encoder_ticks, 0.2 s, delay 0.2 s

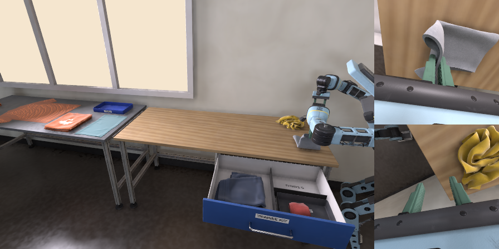R joints 128 59 -76 117 106 -108 -31, 427 -285 387, -6 -1 -100, 100 3 -6, 50. L joints 119 26 -83 112 90 -94 104, 437 58 288, 1 -3 -100, 30 -95 4, 7. Torso joints 358. Base. Camera 455 1591 1031, 49 -76 -44, -85 -53 -3
3500,2718,1185,3374,3249,815,1696,50,3397,2338,1099,3322,3072,979,3228,7,358,0,0,2048

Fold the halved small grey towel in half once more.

3500,2719,1185,3374,3249,815,1695,50,3410,2235,1085,3216,3076,953,3226,7,358,0,0,2048
